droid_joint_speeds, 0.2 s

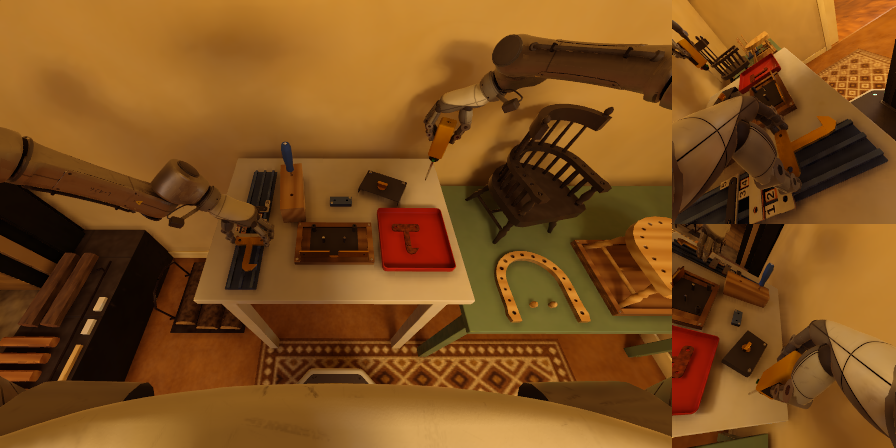R joints 81 63 -87 81 123 -45 -45, 739 -290 223, 4 -2 -100, 43 90 0, 36, tips 14 23 134, 24 75 136, 7 75 135, -11 75 131. L joints 80 63 -130 97 -7 27 65, 508 238 55, -10 -1 -100, -3 100 -1, 77, tips 11 -3 134, 26 -95 136, 6 -97 135, -11 -46 60. Torso joints 844. Base. Head 0 55. Camera 130 1 681, 57 0 -82, 0 -100 0

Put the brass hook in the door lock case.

[0.00, 0.00, 0.00, 0.00, 0.00, 0.00, 0.00, 0.80, 0.000, 0.000, 0.000, 0.000, 0.000, 0.000, 0.000, 0.000, 0.000, 0.000, 0.000, 0.000, 0.21, -0.27, 0.00, 0.14, 0.03, -0.24, 0.31, 0.40, 0.000, 0.000, 0.000, 0.000, 0.000, 0.000, 0.000, 0.000, 0.000, 0.000, 0.000, 0.000, 0.000, 0.000, 0.000, 0.00, 0.00, 0.00]
